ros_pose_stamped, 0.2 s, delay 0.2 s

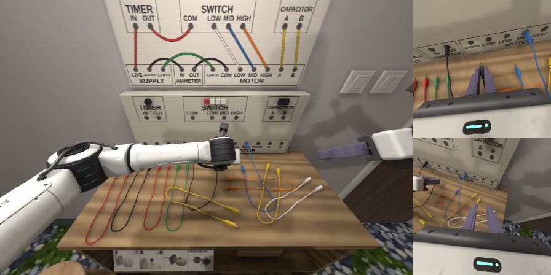R 452 -337 1066, 64 12 -76, 19 -98 0, 27. L 579 -34 909, 65 -1 -76, -1 -100 0, 12. Base. Head 1 35. Camera 158 2 1324, 82 1 -57, 2 -100 0
right_pose: {position: {x: 0.4515, y: -0.3372, z: 1.0660}, orientation: {x: -0.934, y: -0.090, z: -0.345, w: 0.033}}
right_gripper: {position: 0.0271}
left_pose: {position: {x: 0.5790, y: -0.0339, z: 0.9091}, orientation: {x: 0.939, y: -0.005, z: 0.344, w: 0.003}}
left_gripper: {position: 0.0121}
base: {forward: 0.0000, left: 0.0000, turn_left: 0.000}
head: {pan: 0.016, tilt: 0.610}

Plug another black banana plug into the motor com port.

right_pose: {position: {x: 0.4516, y: -0.3372, z: 1.0660}, orientation: {x: -0.934, y: -0.090, z: -0.345, w: 0.033}}
left_pose: {position: {x: 0.6113, y: -0.0672, z: 0.9493}, orientation: {x: 0.939, y: 0.011, z: 0.343, w: -0.006}}
left_gripper: {position: 0.0001}
